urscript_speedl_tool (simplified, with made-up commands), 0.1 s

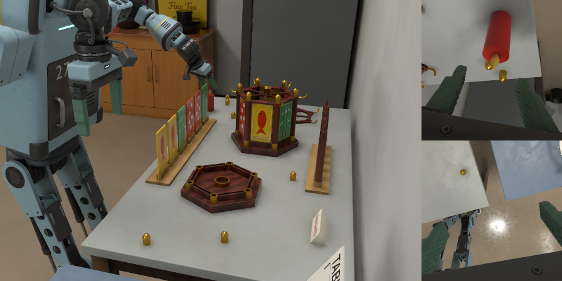R -215 318 800, 0 100 0, -32 0 -95, 110. L -5 568 1826, 41 84 36, -66 0 75, 60. Base. Camera 690, 0 42 91, 100 0 0

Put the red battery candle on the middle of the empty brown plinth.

right: speedl(in_tool([0.000, 0.000, 0.000, 0.00, 0.00, 0.00]), a=5)
right: rq_move(0)
left: speedl(in_tool([0.071, -0.012, 0.129, -0.02, -0.06, 0.01]), a=5)
left: rq_move(115)
set_base([0.000, 0.000, 0.00])
